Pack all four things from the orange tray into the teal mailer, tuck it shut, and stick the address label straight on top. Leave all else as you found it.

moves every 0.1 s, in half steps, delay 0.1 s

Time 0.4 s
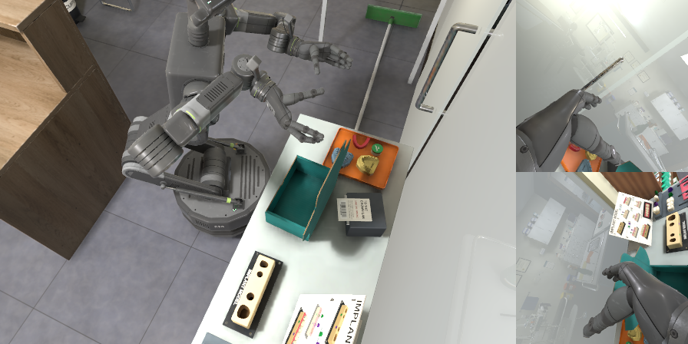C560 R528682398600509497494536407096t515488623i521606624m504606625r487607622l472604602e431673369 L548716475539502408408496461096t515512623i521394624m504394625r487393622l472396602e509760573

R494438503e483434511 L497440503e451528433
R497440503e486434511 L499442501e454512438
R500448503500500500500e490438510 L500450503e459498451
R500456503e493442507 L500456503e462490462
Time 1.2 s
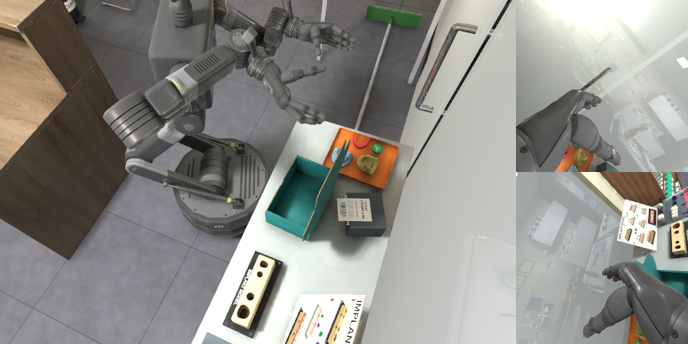C560 R527663398600508497494536407096t515488623i521606624m504606625r487607622l472604602e427651372 L548698475539502408408497461096t515512623i521394624m504394625r487393622l472396602e494760556

R501458501e496446504 L500460503e463480455
R503458503e499446504 L503460503e459480448
R503464503e500446503 L503466503e451482444
R503478503e504460501 L503480503e451492441
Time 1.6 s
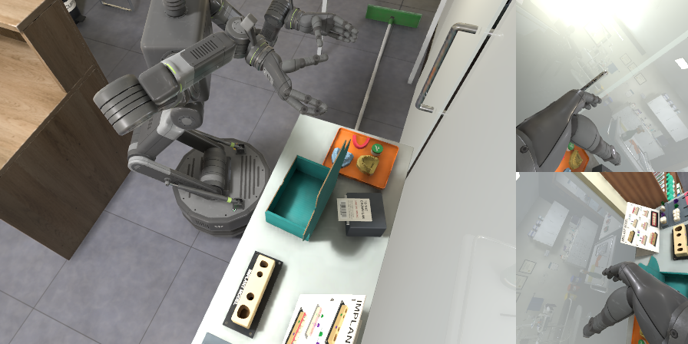C560 R528655398600508497494536407096t515488623i521606624m504606625r487607622l472604602e427640373 L548690475539502408408497461096t515512623i521394624m504394625r487393622l472396602e487756548

R503492503500500503500 Le466502452
L501502501
hold
L501496501500500500500
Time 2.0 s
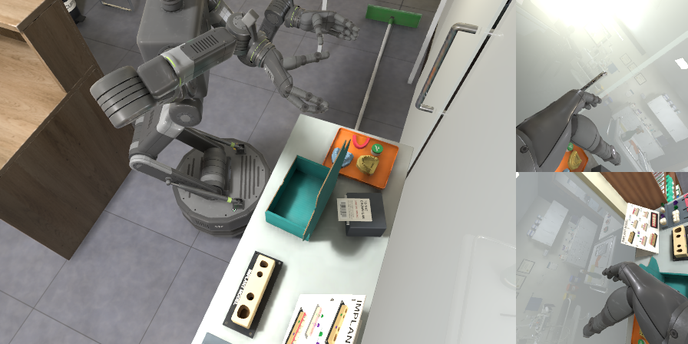C560 R528654398599510496493536407096t515488623i521606624m504606625r487607622l472604602e427635374 L549689475539502408408496461096t515512623i521394624m504394625r487393622l472396602e480756539

hold
hold
R500498503 B500499495
L500498503 B500498486
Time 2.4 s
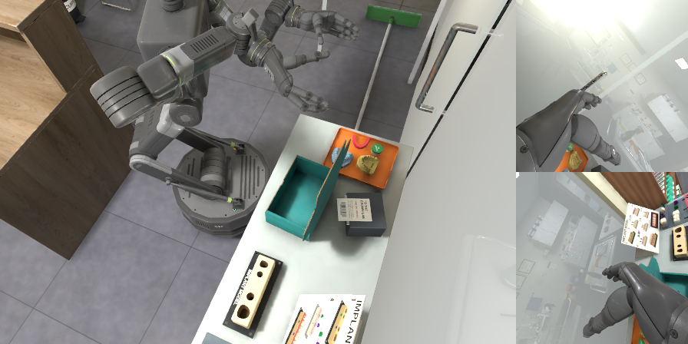C560 R528654398599510496493536407096t515488623i521606624m504606625r487607622l472604602e427635374 L549689475539502408408496461096t515512623i521394624m504394625r487393622l472396602e480756539

B499497473
B499496462
B498494452
B498493443
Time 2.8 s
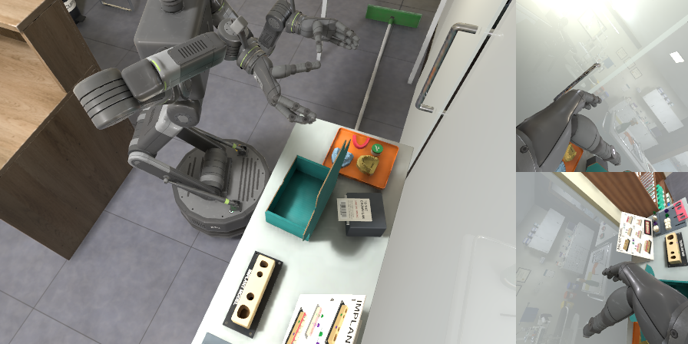C560 R518654387599510486484536408096t515488623i521606624m504606625r487607622l472604602e415635372 L546689461530502404405496470096t515512623i521394624m504394625r487393622l472396602e484756532

B497492434
B498492428
B497491423
B497491420
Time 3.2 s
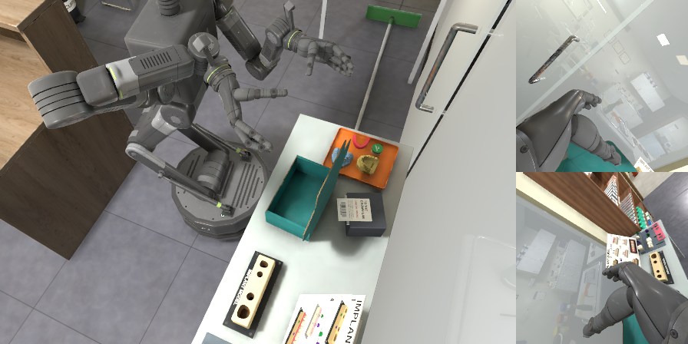C560 R497654370595510469468536413096t515488623i521606624m504606625r487607622l472604602e396635373 L538688438512502401401497488096t515512623i521394624m504394625r487393622l472396602e489756520

B497490417
B497490417
B497490419
B497491423
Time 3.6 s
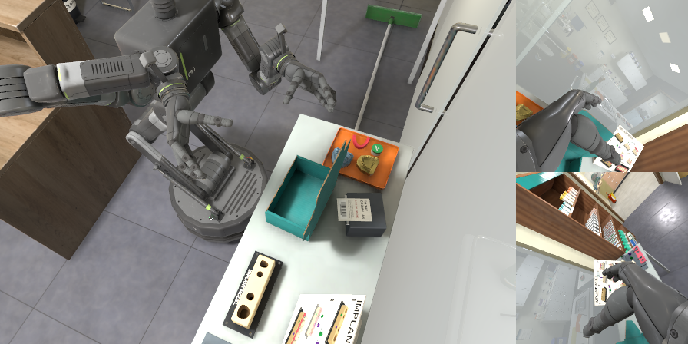C560 R465654353585510448448536423096t515488623i521606624m504606625r487607622l472604602e368635380 L521689410489502401401497511096t515512623i521394624m504394625r487393622l472396602e493756501

B498492428
B498492434
B498493443
B498494451
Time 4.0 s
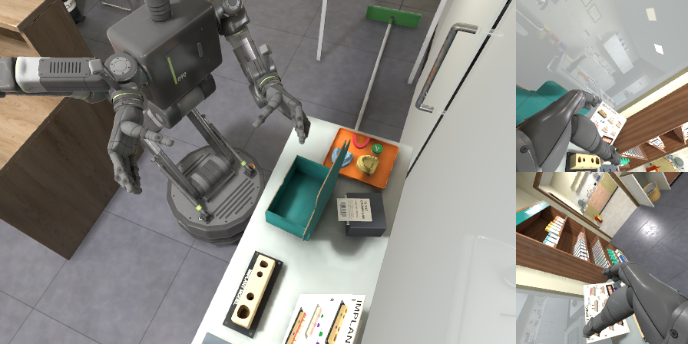C560 R432654345571510430432536436096t515488623i521606624m504606625r487607622l472604602e341635395 L499688387467502406406496533096t515512623i521394624m504394625r487393622l472396602e492756481

B499496463
B499497473
B499498485
hold
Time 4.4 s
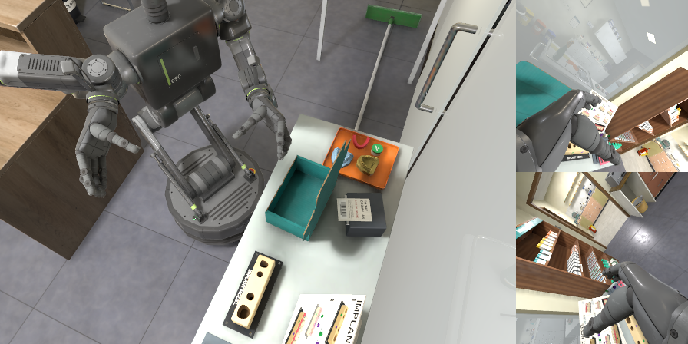C560 R419654343565510425427536442096t515488623i521606624m504606625r487607622l472604602e333635400 L490688381459502409409497541096t515512623i521394624m504394625r487393622l472396602e490756475

hold
hold
hold
hold
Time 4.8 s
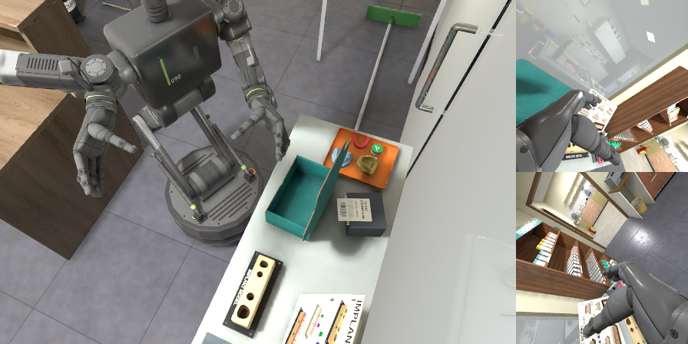C560 R419654343565510424427536442096t515488623i521606624m504606625r487607622l472604602e332635401 L489689380459502409409496541096t515512623i521394624m504394625r487393622l472396602e490756474

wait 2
Li501500500r500507501l500501500
Li502500500m501500500r500533498l502518507
Lm502500500r502561474l505549500
Li502500500r502554453l507562474
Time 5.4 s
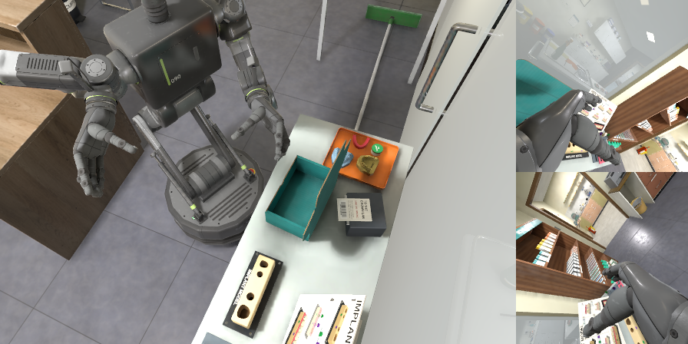C560 R419654343565510424427536442096t515488623i521606624m504606625r487607622l472604602e332635401 L489688380459502409409497541096t515512623i522395624m504394625r487406623l472401605e490756474

Lr504529453l505542454
Lr502506473
Lr500501491l501500481
Lr500500495l501499493
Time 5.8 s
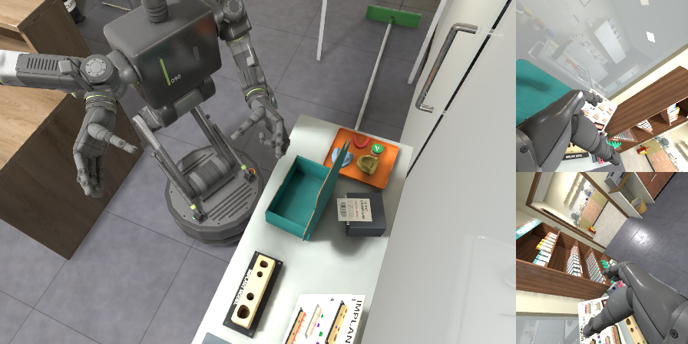C560 R419654343565510424427536442096t515488623i521606624m504606625r487607622l472604602e332635401 L489688380459502409409497541096t515512623i524395624m506394625r490460570l478461565e490756474

L516504510504502496500t500495501i500508501m500505500e530496515
L541516527510508487500e591484550
L568528545515512479500t500496501m500505500e635470588
L585536556520516472500t500497501i499500500m501500500e635462608
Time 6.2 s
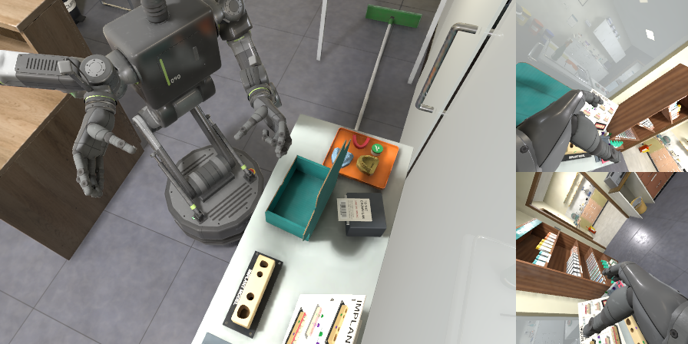C560 R418654343565509424427537442096t515488623i521606624m504606625r487607622l472604602e332635401 L492690382457506410410499543094t515508624i524402625m506398625r490460567l479461560e497755478

L591536561522518469500t500492501i500502500m500503500r500499499l500500499e614454615
L591538561524520467500t500498500i500501500m500502500l500501500e596450617
L587536560522518469500t500497500i500502500r500500499e580444612
L588538562522518469500t500502499i500499500m500502500e567440611
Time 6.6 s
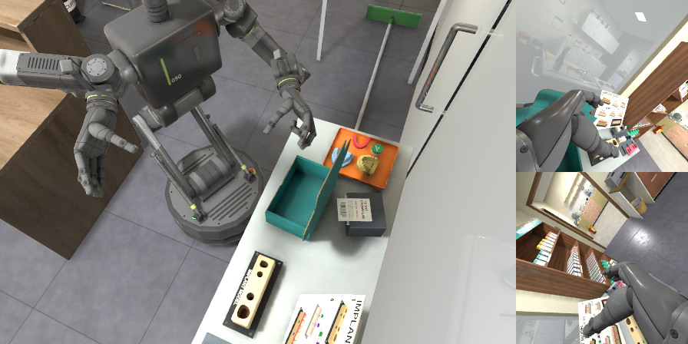C560 R419654344565510424427536442096t515488623i521606624m504606625r487607622l472604602e332635401 L511699395450530419417511555086t515503625i524404625m506401625r490460566l479461559e524744505

L588538562522518469500
L590538560524518470500
L587538557524518470500
L585540556522518469500
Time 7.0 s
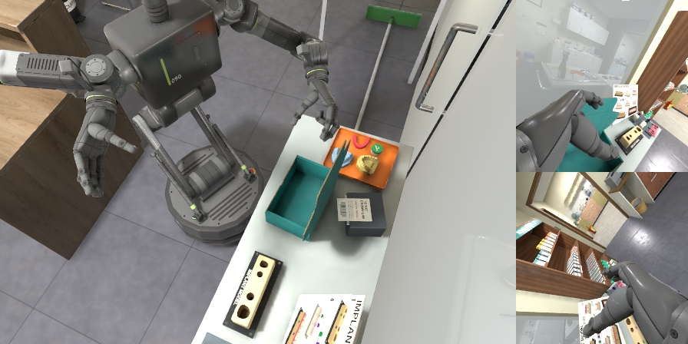C560 R419654344565510424427536442096t515488623i521606624m504606625r487607622l472604602e332635401 L526707406450550429426518565086t515504624i524403625m506402625r490460566l479461560e532735519

L581544549522520469500
L575548540522520466500
L570552532522520466500
L562556525521518467500
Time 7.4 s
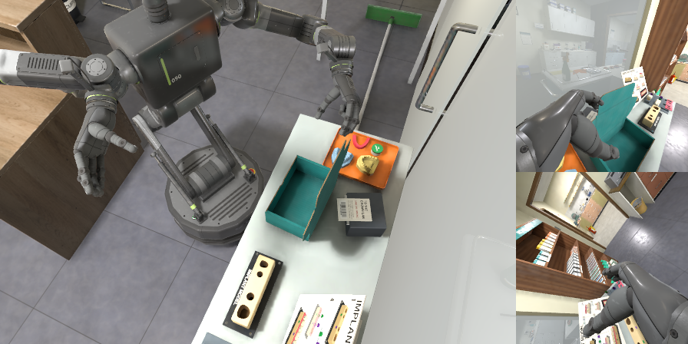C560 R419654344565510424427536442096t515488623i521606624m504606625r487607622l472604602e332635401 L544718417456572447442522578086t515504624i524403625m506403625r490460566l479461560e536725530

L558560518521518467500
L554562511520520466500
L552566504520520466500
L549570498520520466500
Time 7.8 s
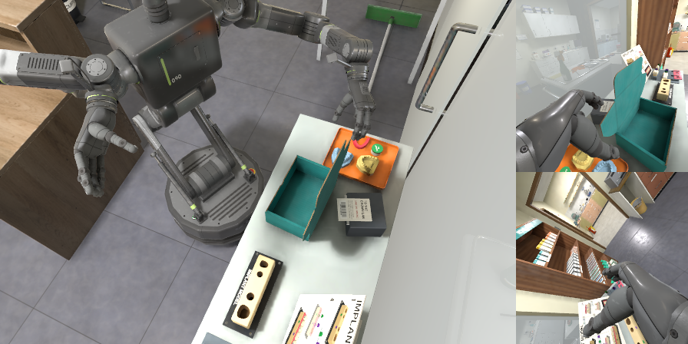C560 R419654344565510424427536442096t515488623i521606624m504606625r487607622l472604602e332635401 L556730421468587462458522588086t515504624i524403625m506403625r490460566l479461560e537724527

L545572494520520466500
L542572494520520466500
L541572493517520466500
L541574493517520466500
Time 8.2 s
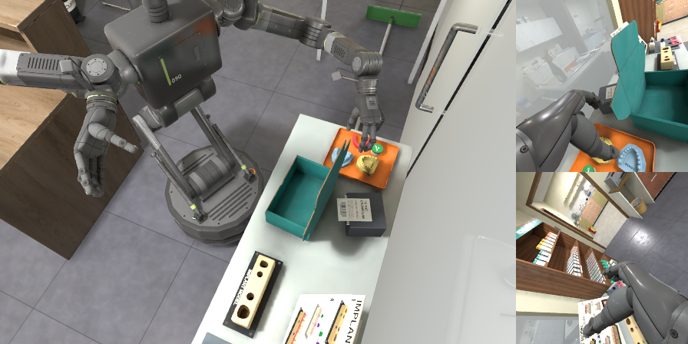C560 R419654344565510424427536442096t515488623i521606624m504606625r487607622l472604602e332635401 L565743420483595476473519594086t515504624i524403625m506403625r490460566l479461560e538724522

L541574493518520467500
L542574494520520466500
L541572493518520467500
L541568493515518467500
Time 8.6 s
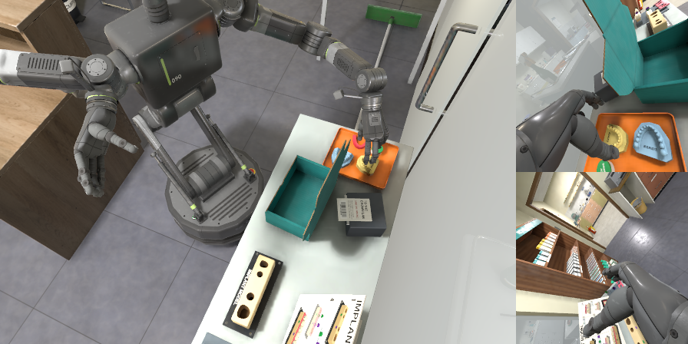C560 R419654344565510424427536442096t515488623i521606624m504606625r487607622l472604602e332635401 L574758419502599489490511599086t515504624i524403625m506403625r490460566l479461560e537726516

L531554494513514473500
L516532498507508484500
L504508501
hold
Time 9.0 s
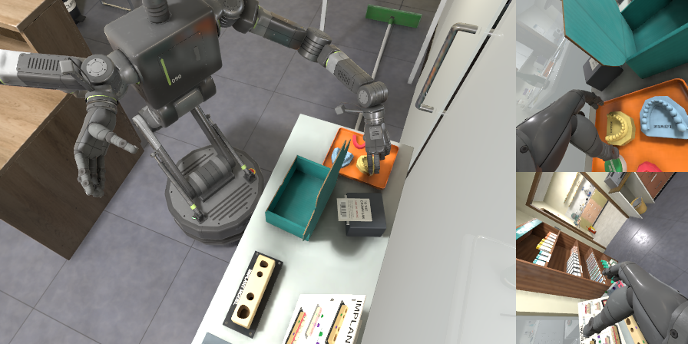C560 R419654343565510424427536442096t515488623i521606624m504606625r487607622l472604602e332635401 L581769418519598496502504600086t515504624i524403625m506403625r490460566l479461560e537727511

L500496500500500500500
hold
L500500500
L499520501500498500500
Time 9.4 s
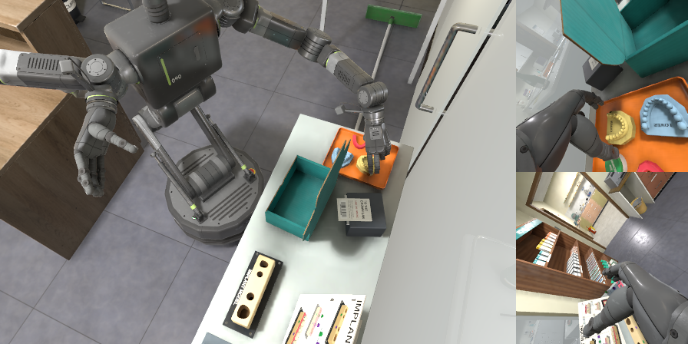C560 R419654344565510424427536442096t515488623i521606624m504606625r487607622l472604602e332635401 L581769418519598496502503600086t515504624i524403625m506403625r490460566l479461560e537727511

L497542503500496500500
L496552504
L497542503
L499524501
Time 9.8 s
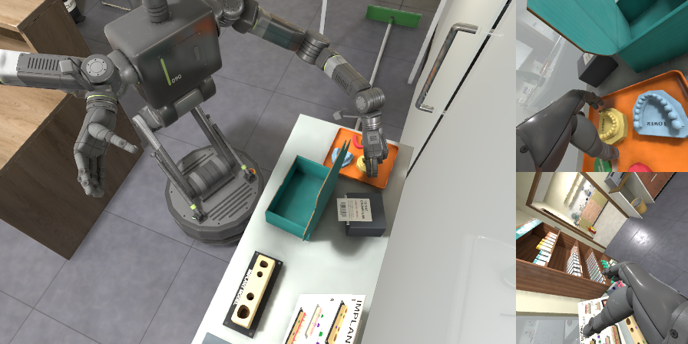C560 R419654344565510424427536442096t515488623i521606624m504606625r487607622l472604602e332635401 L581777419519598497500503600086t515504624i524403625m506403625r490460566l479461560e535730511

L500510500
hold
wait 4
L500496500
hold
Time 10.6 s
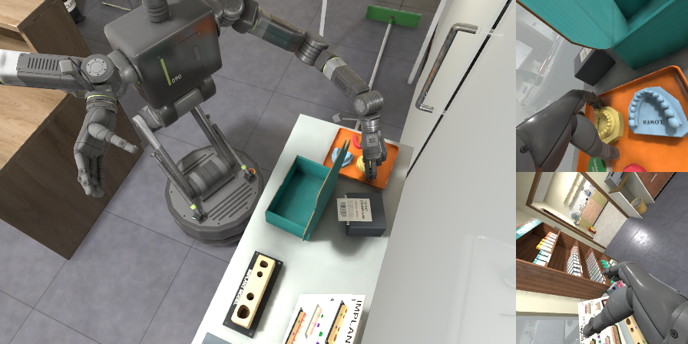C560 R419654344565510424427536442096t515488623i521606624m504606625r487607622l472604602e332635401 L581779419519598497500503600086t515504624i524403625m506403625r490460566l479461560e534731511

hold
hold
Lt500496500i500502500m500502500
Lt500491500i500508500m500508500
Lt500487500i500512500m500512500
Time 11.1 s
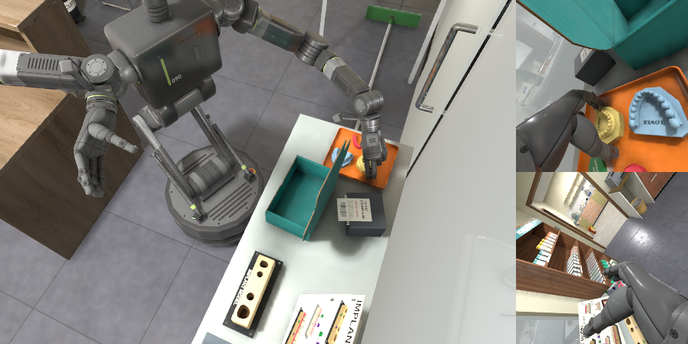C560 R419654344565510424427536442096t515488623i521606624m504606625r487607622l472604602e332635401 L581779419519598497500503600083t515502624i524404625m506404625r490460566l479461560e534731511

Lt500494500i500511500m500512500
Lt500498500i500499500m501500500
Lt500490500i500501500m500501499r500500499l500499499
Lt500480500i499504500m500504499r500500497l500500498
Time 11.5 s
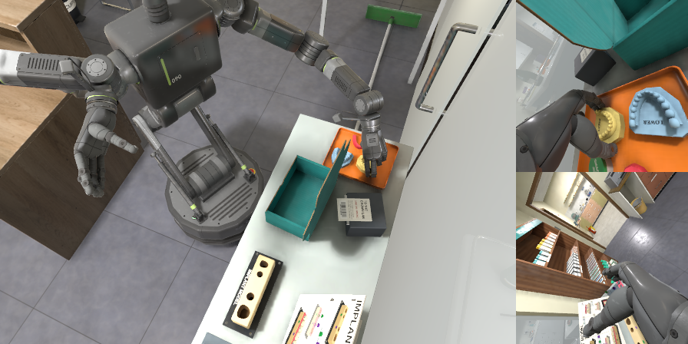C560 R419654344565510424427536442096t515488623i521606624m504606625r487607622l472604602e332635401 L581779419519598497500503600071t515497624i524411626m506411625r490460566l479461560e534731511

Lt501477499i499510500m500510499l501500497
L499494501i499511500m500511499r500500497l501499497
L499468501t501479499i499512500m500513499r500500497l501499497
L496436507r500500497
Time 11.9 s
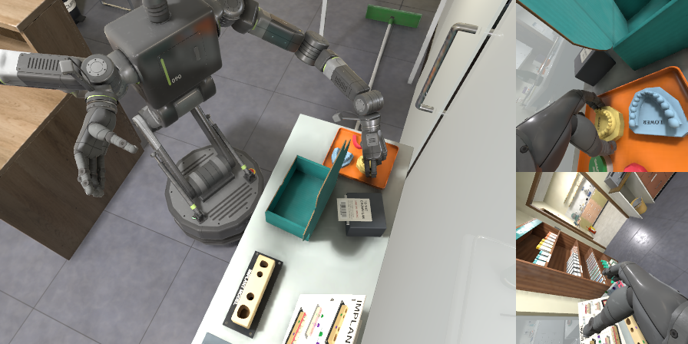C560 R419654343565510424427536442096t515488623i521606624m504606625r487607622l472604602e332635401 L580779419519598497500503600068t515494624i524411625m506410625r490460562l479460556e535731511

L480422531494498500500t501478498m500512499r500500497l500500498
L460432564493498501500
L444452588490498501500r500499497l500500498
L436460594489498503500e487468630
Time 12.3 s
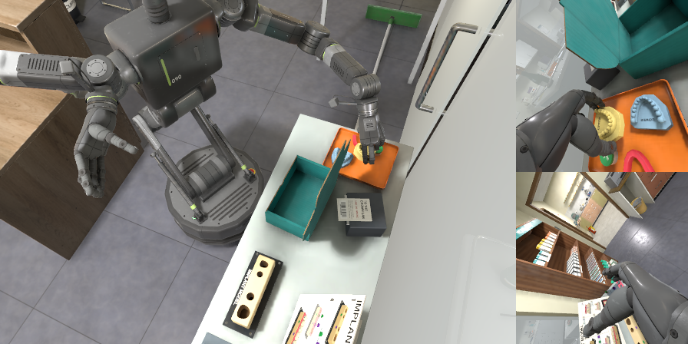C560 R419654343565510424427536442096t515488623i521606624m504606625r487607622l472604602e332635401 L574764429519598493499508600068t515494624i524411625m506411625r490460559l479460553e536727527

L421466574492500503500e485462615
L407466546494500503500r499499499l500499499
L402472497
L406480453
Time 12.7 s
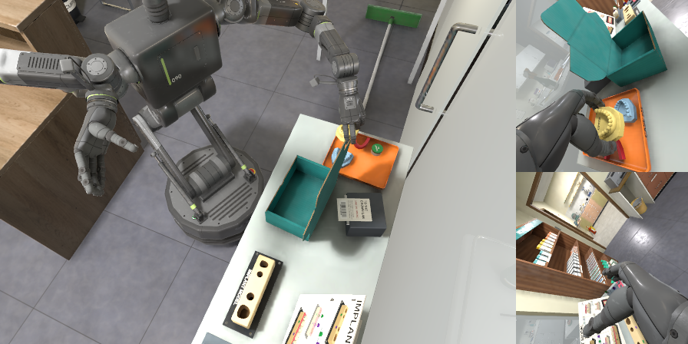C560 R419654344565510424427536442096t515488623i521606624m504606625r487607622l472604602e332635401 L560759440518598488498512599068t515494624i524411625m506411625r490459557l479460552e534721542

L414486419504500501500r500499499l500499499
L424490406506502500500
L433490403507502499500
L433490403507502499500
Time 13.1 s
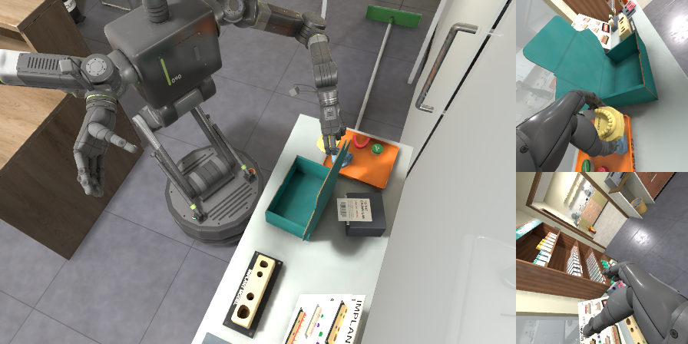C560 R419654344565510424427536442096t515488623i521606624m504606625r487607622l472604602e332635401 L544757425518598490499510599068t515494624i524411625m506411625r490458556l478458551e534727532

L431490402506502500500
L431492404506502500500
L436492411506500500500
L444492423504500499500
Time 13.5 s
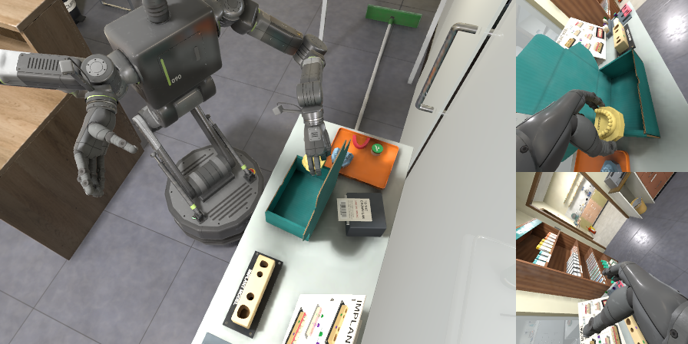C560 R419654343565510424427536442096t515488623i521606624m504606625r487607622l472604602e332635401 L530755406518598495500505600068t515494624i524411625m506411625r490458556l478458551e533733509

L466492452
L486496480
L500498500500500500500
hold
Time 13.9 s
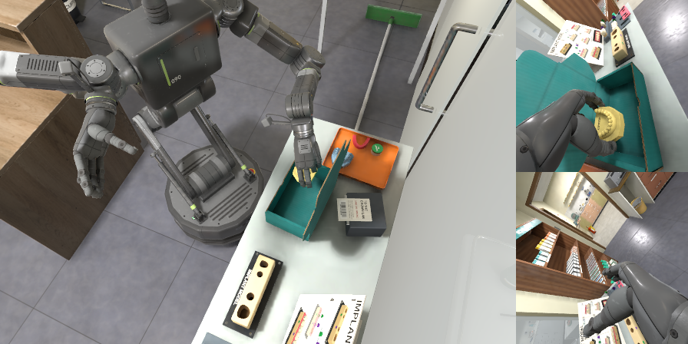C560 R419654343565510424427536442096t515488623i521606624m504606625r487607622l472604602e332635401 L524754398519598497500504600068t515494624i524411625m506411625r490458556l478458551e530734496

hold
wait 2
L501498501
L503500503
hold
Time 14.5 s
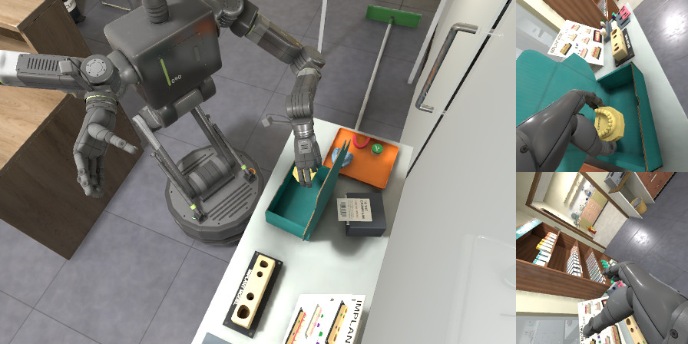C560 R419654343565510424427536442096t515488623i521606624m504606625r487607622l472604602e332635401 L524754398519598497500503600068t515494624i524411625m506411625r490458556l478458551e530734496

hold
hold
L503524503
L503554506
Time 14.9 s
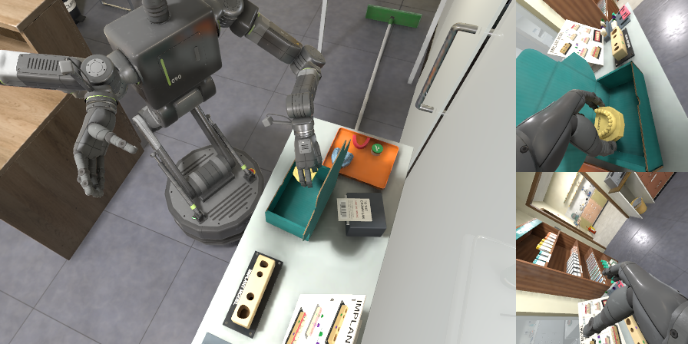C560 R419654343565510424427536442096t515488623i521606624m504606625r487607622l472604602e332635401 L524755398519598497500504600068t515494624i524411625m506411625r490458556l478458551e530734496

L504580507
L504580504
L503576503
L499568501
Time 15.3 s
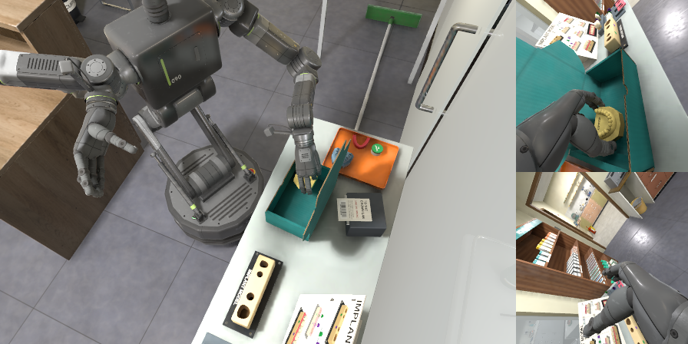C560 R419654343565510424427536442096t515488623i521606624m504606625r487607622l472604602e332635401 L525772399519598497500503600068t515494624i524411625m506411625r490458556l478458551e527740500

L499548501
L500530500
L501512501
hold
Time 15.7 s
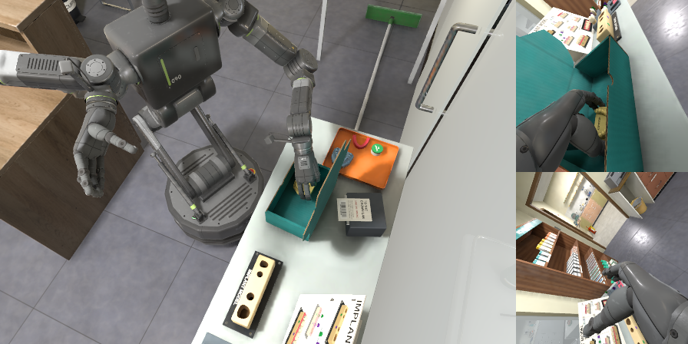C560 R419654343565510424427536442096t515488623i521606624m504606625r487607622l472604602e332635401 L525779399519598497500503600068t515494624i524411625m506411625r490458556l478458551e525743501

Lt502478498i498511500m501511499r500499500
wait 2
Lt501489500i499506500m500506500
Lt499500500i501500500m499500500r500501500
L501496501t500501500i500499500m500499500
Lt500501500i500498500m500498500
L503494500t500501500i500498500m500498500
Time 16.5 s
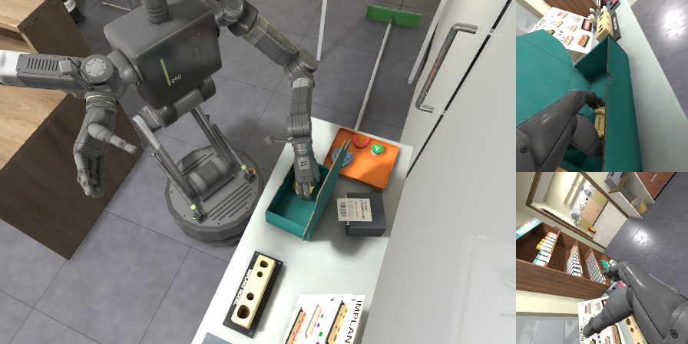C560 R419654343565510424427536442096t515488623i521606624m504606625r487607622l472604602e332635401 L525779399519598497500503600072t515496624i524410625m506409625r490458556l478458551e525743501

L500488500t500502500i500497500m500497500
L500460500t500506500i500495500m500495500r500500503l500501503
L500430500i499497500m500497500r500501504
L504402501r500503504l501502506
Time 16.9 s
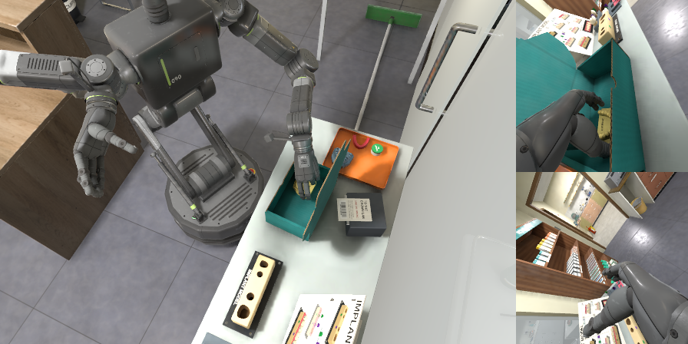C560 R419654343565510424427536442096t515488623i521606624m504606625r487607622l472604602e332635401 L525774399519598496500504600080t515500624i524405625m506405625r490458558l478459552e525742501

L506396511499500499500r500501506
L523408537496500496500l500500503
L540430565493500493500m501500500l500500502
L553452586491500492500t500499500r500500502l500500502e529466596
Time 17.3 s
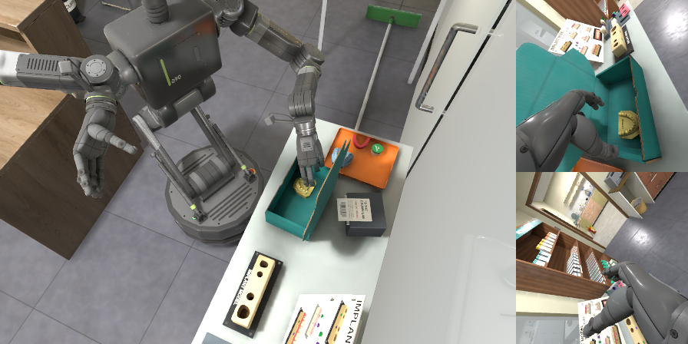C560 R419654343565510424427536442096t515488623i521606624m504606625r487607622l472604602e332635401 L528756403521598495500506600083t515503624i523405625m506404625r490460564l478460558e530736501

L557464596490502490500e522464612
L559472597491502489500
L562474597491502489500
L569478590491500489500
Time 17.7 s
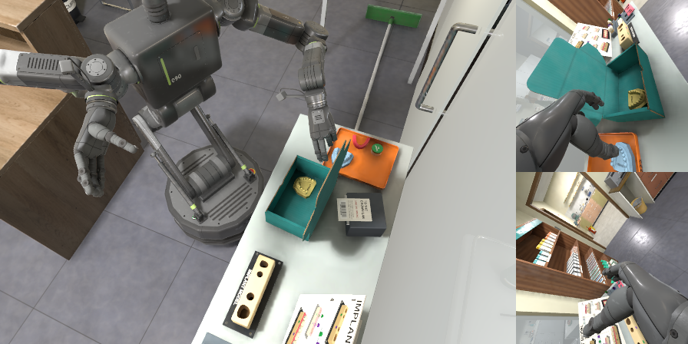C560 R419654344565510424427536442096t515488623i521606624m504606625r487607622l472604602e332635401 L539749421528595488502512599082t516502624i523405625m507404625r490460566l478461559e535729521

L576484580494500489500
L590498566498500487500
L598508549503500486500
L605524525508498486500
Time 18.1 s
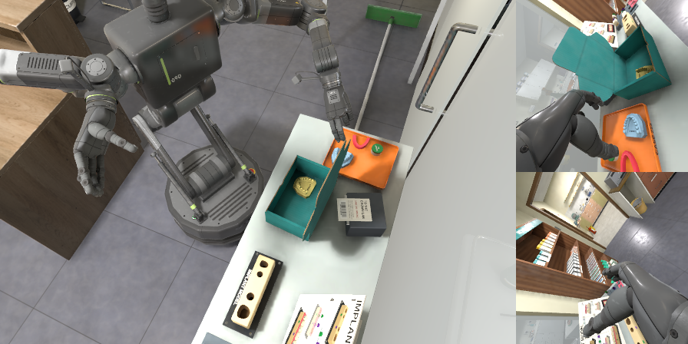C560 R419654344565509424427536442096t515488623i521606624m504606625r487607622l472604602e332635401 L558747436537592485503515599082t516502624i523405625m507404625r490460566l478461559e535718543

L606534506513496484500
L605542491514496486500
L603542484515496487500
L593540482514498489500
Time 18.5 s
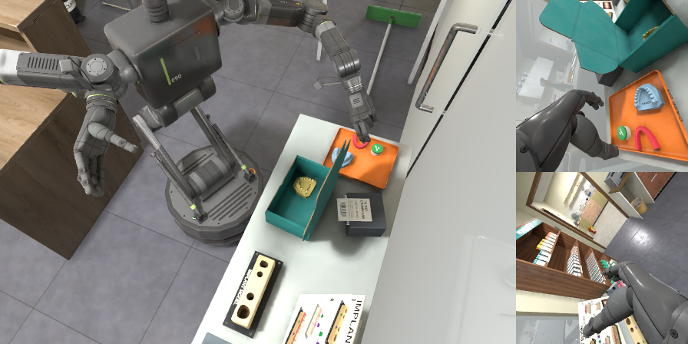C560 R419654344565510424427536442096t515488623i521606624m504606625r487607622l472604602e332635401 L576753437544589492502507600082t516502624i523405625m507404625r490460566l478461559e536719539

L578534484514498489500
L548520491
L518506496
hold
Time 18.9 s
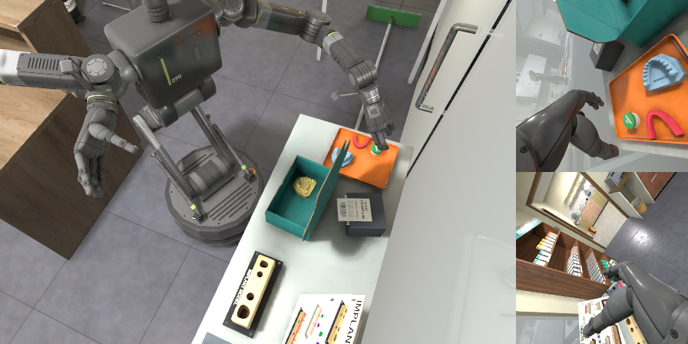C560 R419654343565510424427536442096t515488623i521606624m504606625r487607622l472604602e332635401 L590759434549587500501500600082t516502624i523405625m507404625r490460566l478461559e537722529

hold
hold
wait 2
L500500497
hold
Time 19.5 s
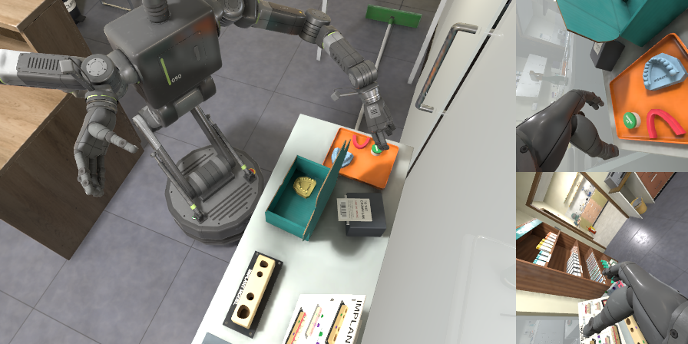C560 R419654344565510424427536442096t515488623i521606624m504606625r487607622l472604602e332635401 L590759434550587500501500600082t516502624i523405625m507404625r490460566l478461559e537722529

hold
hold
L499510499t499497500i500503500m500503500
L499524499t499491500i500508500m500508500
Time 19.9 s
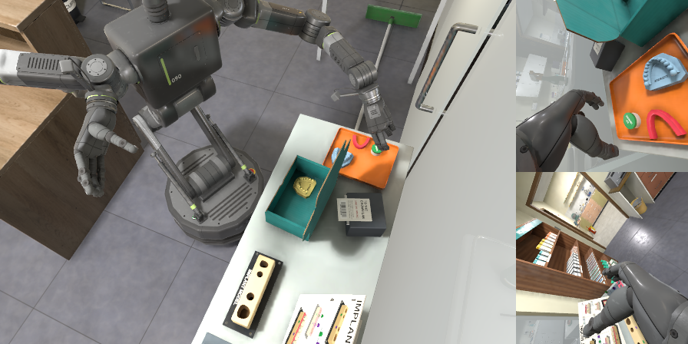C560 R419654344565510424427536442096t515488623i521606624m504606625r487607622l472604602e332635401 L590759434550587500501500600082t516501624i523405625m507404625r490460566l478461559e537723529

L497540500t500488500i500512500m500512500
L500546500t500488500i500512500m500512500
L500548500t500498500i500501500m500501500
L501546501t500491500i500504500m500504499r500500499l501500499
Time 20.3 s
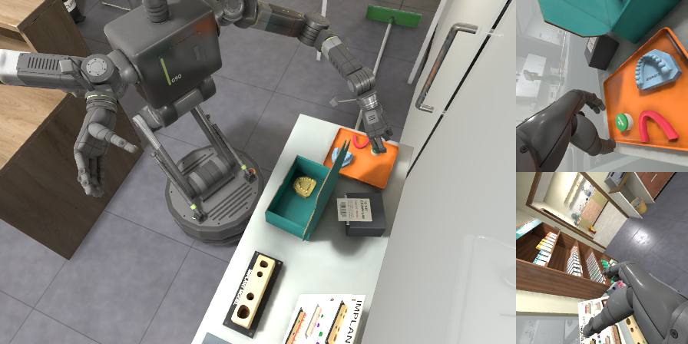C560 R419654344565510424427536442096t515488623i521606624m504606625r487607622l472604602e332635401 L590767434550587500501500600056t515489624i523418625m507417625r490460566l478461559e536725529

L500538500t500497500m500504500r500500501l501500500
L500530500t500501500i501500500m500502500r500500501
L499522499t500494499i500504499m500504499r500500499
L500518500t500501500i500501500m499500500r499500500
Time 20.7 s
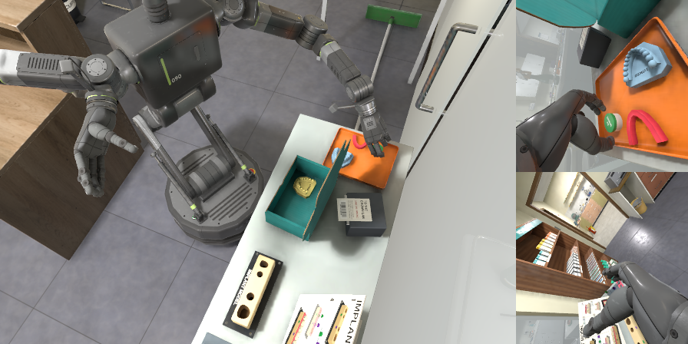C560 R419654344565510424427536442096t515488623i521606624m504606625r487607622l472604602e332635401 L590775434550587500501500600051t515486624i524420625m507420625r490460566l479461559e535728528

L500518500t500494500i500504500m500503500r500500499
L500518500t500502500i500499500m500500501r500500501
hold
Li500499500
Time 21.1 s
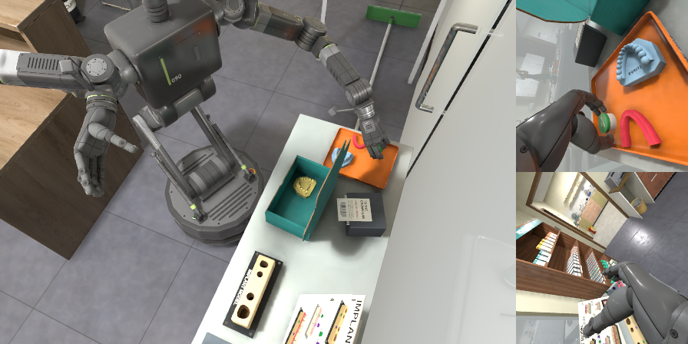C560 R419654344565510424427536442096t515488623i521606624m504606625r487607622l472604602e332635401 L590778434550587500501500600047t515483624i524422625m506421625r490460566l479461559e534729527

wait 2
Lt500494500i500505500m500506500
Lt500489500i500511500m500512500
Lt500488500i500512500m500513500
Lt500499500i500501500m500501499
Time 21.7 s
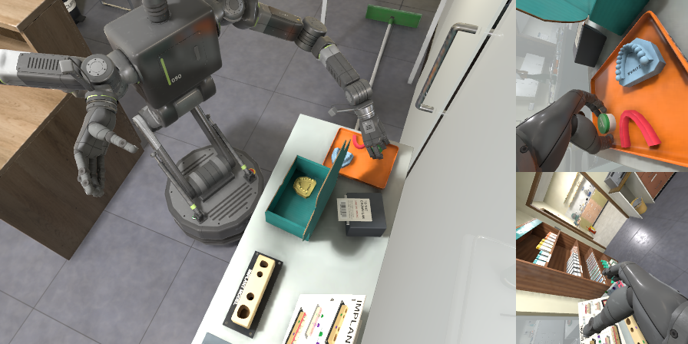C560 R419654344565510424427536442096t515488623i521606624m504606625r487607622l472604602e332635401 L590778434550587500501500600035t515478624i524428625m506429626r490460566l479461559e534729527

Lt501495498i499499499m500501498r500500499l500500499
L500500500t501488497i499502499m500503497r500500497l500500497
Lt501487497i499505499m500506498
Lr500500497
